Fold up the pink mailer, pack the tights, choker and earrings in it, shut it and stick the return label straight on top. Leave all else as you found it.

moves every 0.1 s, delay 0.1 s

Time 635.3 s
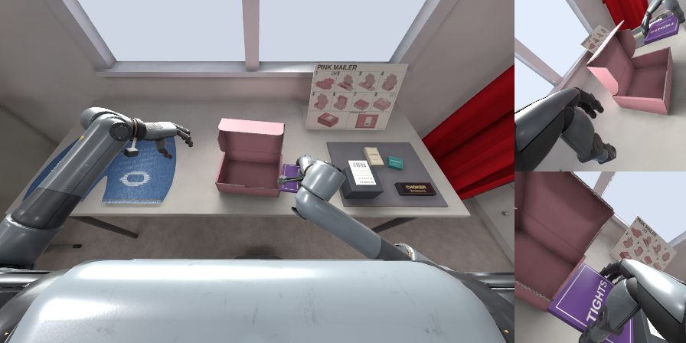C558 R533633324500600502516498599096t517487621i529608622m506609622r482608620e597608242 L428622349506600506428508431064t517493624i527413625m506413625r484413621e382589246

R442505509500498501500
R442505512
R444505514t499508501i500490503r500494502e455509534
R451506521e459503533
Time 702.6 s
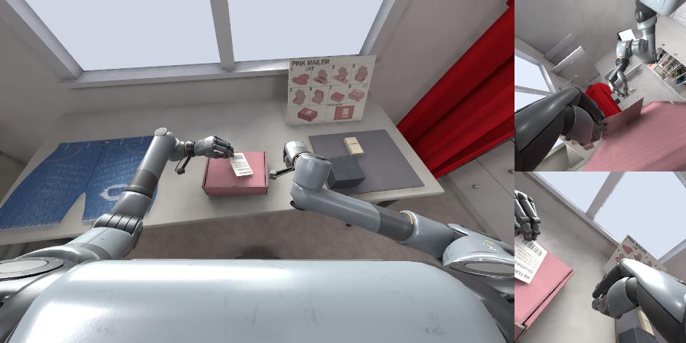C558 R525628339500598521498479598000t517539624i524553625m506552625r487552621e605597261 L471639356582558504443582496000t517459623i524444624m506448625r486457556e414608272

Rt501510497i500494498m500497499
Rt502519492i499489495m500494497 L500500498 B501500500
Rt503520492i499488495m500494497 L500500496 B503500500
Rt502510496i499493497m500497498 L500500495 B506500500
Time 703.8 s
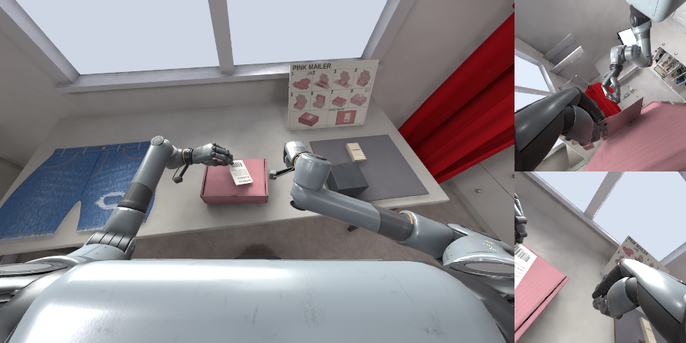C558 R525628339500598521498479598000t516540623i524552625m506550624r487551621e605597260 L471639345582558505442582496000t517459623i524444624m506448625r486457556e411612261

L500500484e493501486 B516500500
L500499485 B515500500
L500500487 B514500500
Rt501503500i500498499 L500500488 B512500500
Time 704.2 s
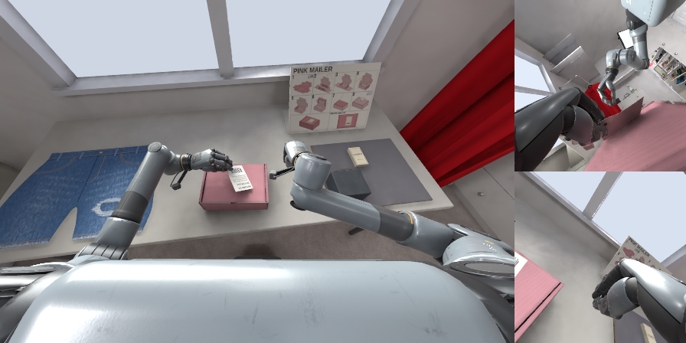C558 R525628339500598521498479598000t516540623i524552625m506550624r487551621e605597260 L471639339582558505442582496000t517459623i524444624m506448625r486457556e408612254

L500499489 B511500500
L500499490 B509500500
L500500492 B507500500
L500500494 B506500500
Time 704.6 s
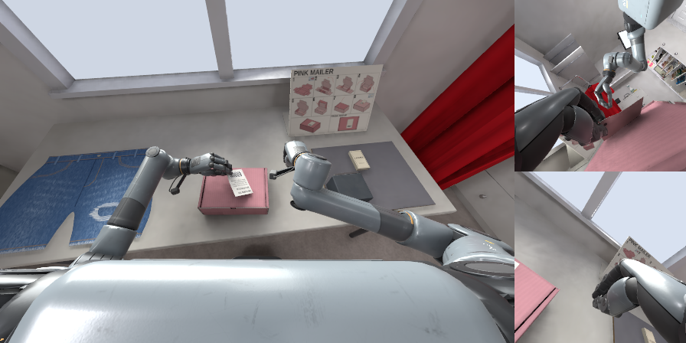C558 R525628339500598521498479598000t517541623i524552625m506550624r487551621e605597260 L471639334582558505443582496000t517459623i524444624m506448625r486457556e407613249

L500500497
L500500499
hold
hold
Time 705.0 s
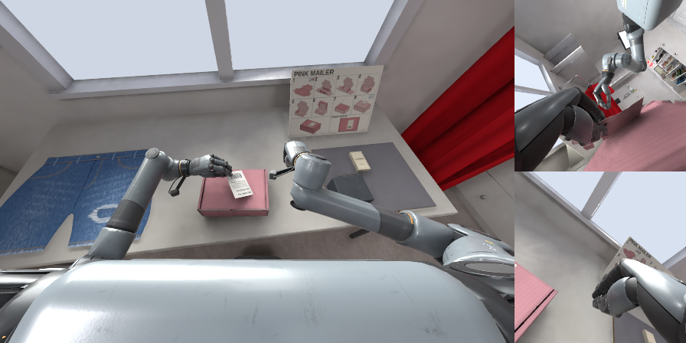C558 R525628339500598521498479598000t517541623i524552625m506550624r487551621e605597260 L471639333582558504443582496000t517459623i524444624m506448625r486457556e407613248

hold
hold
L500498501500503500500
L500496501500506500500
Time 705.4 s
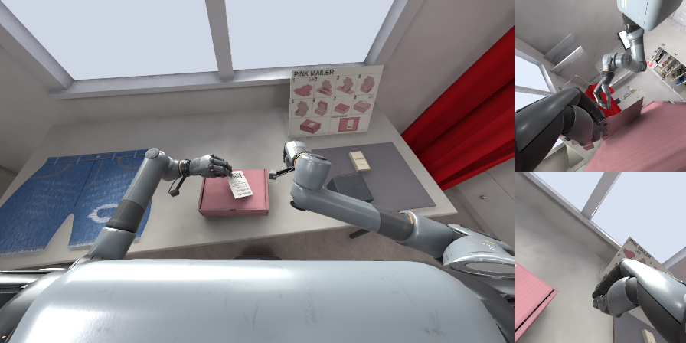C558 R525628339500598521498479598000t517541623i524552625m506550624r487551621e605597261 L471639333582558504443582497000t517459623i524444624m506448625r486457556e407613248

L501495501500508500500
L501496501500509500500
L501497502500510500500
L501499502500510500500
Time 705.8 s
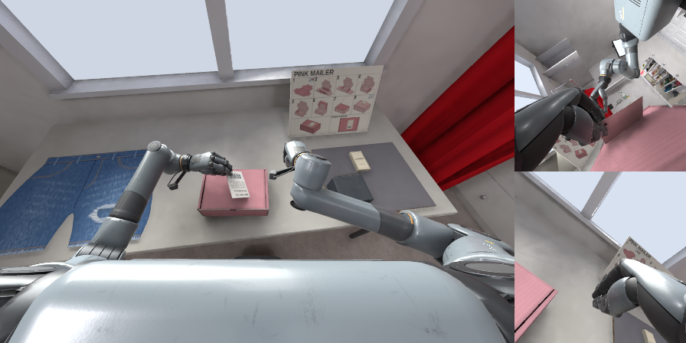C558 R525628339500598521498479598000t517541623i524552625m506550624r487551621e605597261 L471637333582558494443582504000t517459623i524444624m506448625r486457556e407612255

L501500502500510500500
L501500501500510500500
L501502501500510500500
L501504502500510500500
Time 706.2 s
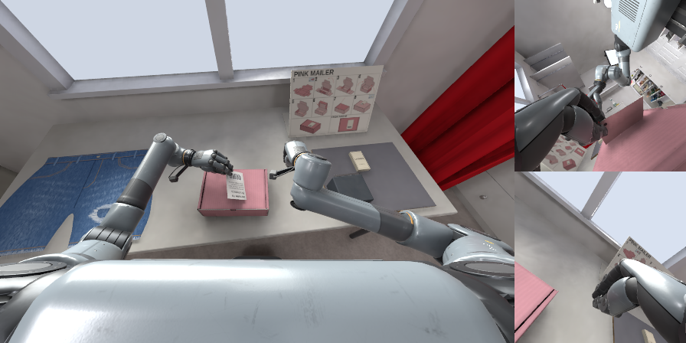C558 R525628339500598521498479598000t517541623i524552625m506550624r487551621e605597261 L471637334580557481444582513000t517459623i524444624m506448625r486457556e409610264

L502504502500509500500
L502504501500507500500
hold
L500501500500501501500t502493498i500504499
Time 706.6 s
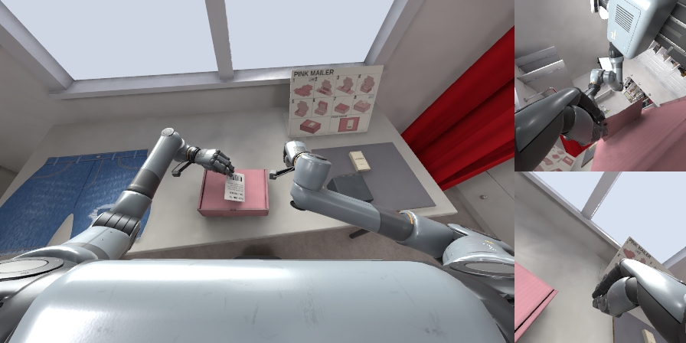C558 R525628339500598521498479598000t517541623i524552625m506550624r487551621e605597260 L472639334577557472446582519000t517459623i524444624m506448625r486457556e413608272

hold
hold
R486501492 L500502500
R470502484 L500504500
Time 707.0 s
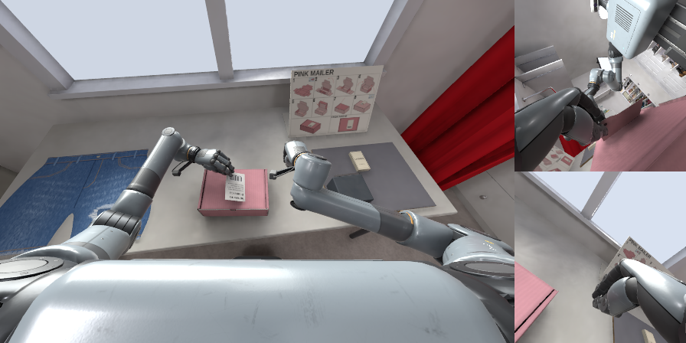C558 R524628338500598521499479598000t517541623i524552625m506550624r487551621e605597261 L472639334577558472446582520000t517459623i524444624m506448625r486457556e413608272

R459502479 L499505499
R453503475e464522514 L499505499
R450504474e460521514 L500504500
R450504474e456520512
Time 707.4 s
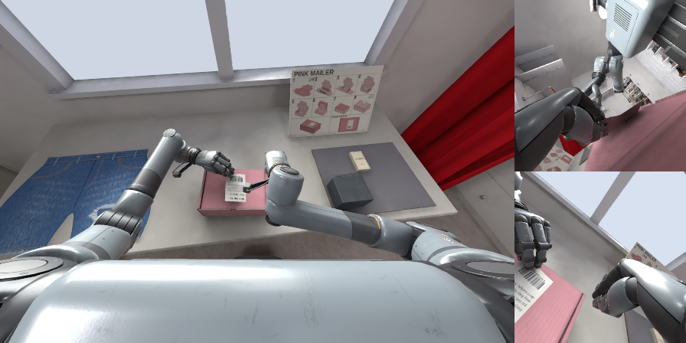C558 R506629328500598521498479598000t517541623i524552625m506550624r487551621e594605265 L472642334577558472446582519000t517459623i524444624m506448625r486457556e413608273

R451504474499500500500e455517509
R453506475e457514506
R462512482e466510502
R472518490e477506500
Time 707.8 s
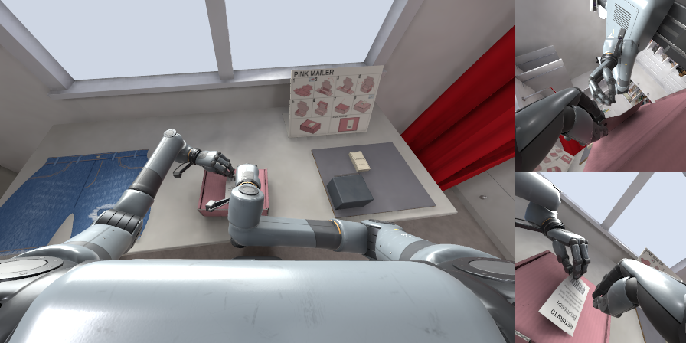C558 R485632317500598521498479598000t517541623i524552625m506550624r487551621e574613269 L472642334577558472446582520000t517459623i524444624m506448625r486457556e414608273

R482519496e487504499
R490517499500500501500e493502499
R495510500 Lt500493498
hold
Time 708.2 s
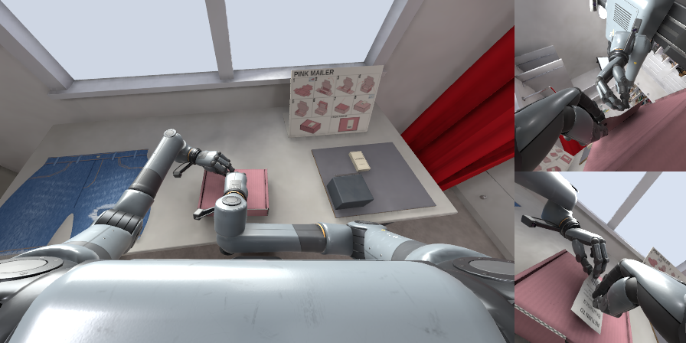C558 R478639315500598521499479598000t517541623i524552625m506550624r487551621e567615269 L472642334577558472446582519000t517459623i524444624m506448625r486457556e414608273

hold
hold
R501501500
R500504500
R500505500
